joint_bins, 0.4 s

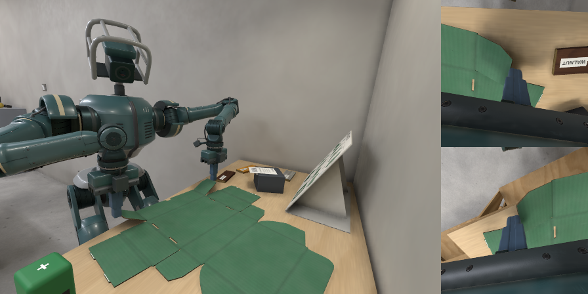R joints 74 47 -72 123 -96 102 -107, 369 -167 49, 0 -1 -100, -2 100 -1, 0. L joints 115 55 -119 125 -83 76 -113, 366 220 49, 0 2 -100, -2 100 2, 0. Torso joints 283. Base. Camera 897 -364 360, -64 74 -22, 75 66 6

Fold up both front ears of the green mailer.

110 154 132 130 125 100 104 1 117 155 123 127 121 111 103 0 128 128 128 128
